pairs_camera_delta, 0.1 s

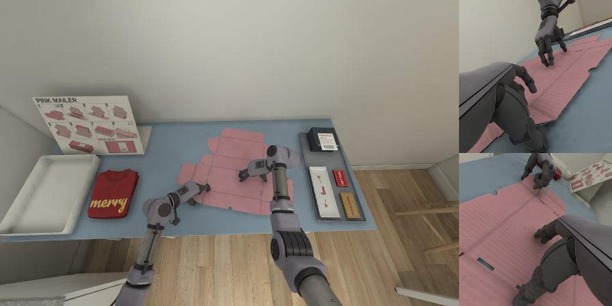R 115 127 826, -3 52 85, -100 -8 2, 96, tips 15 -13 123, 26 105 124, 5 106 126, -11 40 66, -27 38 60. L -121 196 789, 41 35 84, -61 79 -2, 31, tips 14 -15 109, 24 -77 110, 5 -43 74, -11 -40 66, -27 -37 59. Base. Camera 795, 0 -50 -87

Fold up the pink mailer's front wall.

R: position x=+2 y=+22 z=+10 rotation rx=-2.7 ry=+3.0 rz=-2.3 thumb thumb_x=+0 thumb_y=+1 thumb_z=+0 middle middle_x=+0 middle_y=-11 middle_z=+3 ring ring_x=+0 ring_y=+0 ring_z=+0 little little_x=+0 little_y=+0 little_z=+0 | L: position x=+17 y=+6 z=-4 rotation rx=-0.1 ry=+0.4 rz=-0.4 grip=-1 thumb thumb_x=+2 thumb_y=-1 thumb_z=+0 index index_x=+1 index_y=+0 index_z=+0 middle middle_x=+0 middle_y=+0 middle_z=+0 ring ring_x=+0 ring_y=+0 ring_z=+1 little little_x=+0 little_y=+0 little_z=+1 | base forward=+0 left=+0 turn_left=+0.0
